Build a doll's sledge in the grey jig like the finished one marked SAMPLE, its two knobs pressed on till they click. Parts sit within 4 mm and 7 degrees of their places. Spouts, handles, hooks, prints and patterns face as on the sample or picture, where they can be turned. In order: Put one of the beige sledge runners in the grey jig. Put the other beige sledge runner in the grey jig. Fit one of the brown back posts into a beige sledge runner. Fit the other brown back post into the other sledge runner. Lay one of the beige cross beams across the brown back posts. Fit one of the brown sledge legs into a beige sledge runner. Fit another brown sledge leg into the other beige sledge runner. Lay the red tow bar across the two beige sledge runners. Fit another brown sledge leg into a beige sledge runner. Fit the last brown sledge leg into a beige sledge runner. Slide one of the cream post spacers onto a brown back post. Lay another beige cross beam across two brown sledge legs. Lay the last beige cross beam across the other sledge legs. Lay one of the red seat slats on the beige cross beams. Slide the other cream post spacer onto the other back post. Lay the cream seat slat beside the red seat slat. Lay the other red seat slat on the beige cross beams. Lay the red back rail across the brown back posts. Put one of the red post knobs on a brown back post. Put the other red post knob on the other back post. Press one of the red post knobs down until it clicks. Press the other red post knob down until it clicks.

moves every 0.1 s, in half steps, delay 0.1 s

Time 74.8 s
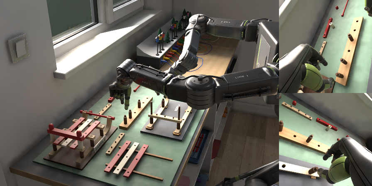C528 R520673571493600501421494560016t515525625i515569625m506544568r490540561l478539555e570607623 L480665535500600500537500407019t515477625i515431626m506457574r490460566l478460559e545615463

R466500589500490498500i500498501m500500502r500501503l501500502 L502510502t500499499i500504499
R466502593500490498500m500500502r500500502 L502512500t500494499i501509498m500500498r500500498l500500499
R466502593500490498500m500500502r500500502l501500502 L504512498t500499500i500503500m500499500r499500500l500501500
R466502591500490498500m500500502l500500502 L504510498t501494499i501505499m500500499r500500499
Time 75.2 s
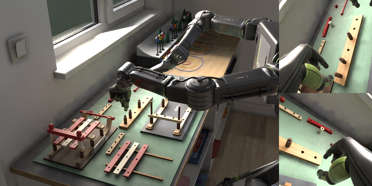C528 R513673591495600500416496554018t515524625i515570626m506544570r490540565l479539558e579605636 L480668535500600500537500407008t515471624i516440625m506457573r490460565l478460559e545617464

R466500589500490498500m500500502 L502510498t500499501i499496501m500500501r500500501
R466500591500492498500m500500502 L502508500
R466502591500492498500m500500502 L502506500
R466502589500490498500 L502504498
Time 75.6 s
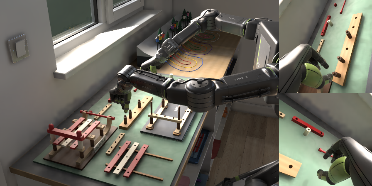C528 R506674612498600499412498548018t515524625i515569626m506544573r490540566l478539559e587605644 L480670535500600500537500407007t515469625i515438625m506456574r490460566l478461559e545619464

R468500587502490498500m500500501 L502504498i500499500
R472500577502492498500m500500501 L502504498
R477500564500492500500 L502504498
R481500550500494500500 L502504498
